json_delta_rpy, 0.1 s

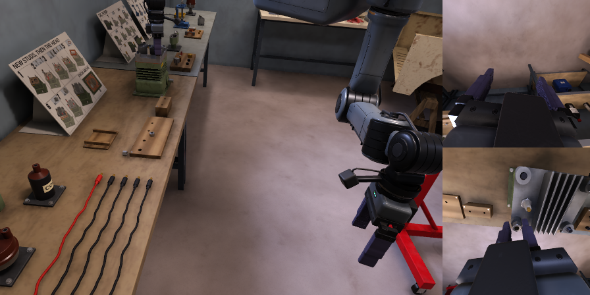R 42 -658 216, 0 0 -100, -53 -85 0, 26. L 361 441 193, 13 -4 -99, 87 48 9, 94. Base. Camera 880 488 673, -63 -54 -57, -69 72 8

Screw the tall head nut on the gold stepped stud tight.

{"right": {"position": {"x": 0.1, "y": -0.1, "z": -0.4}, "rotation": {"roll": 0.0, "pitch": 0.0, "yaw": 12.0}}}
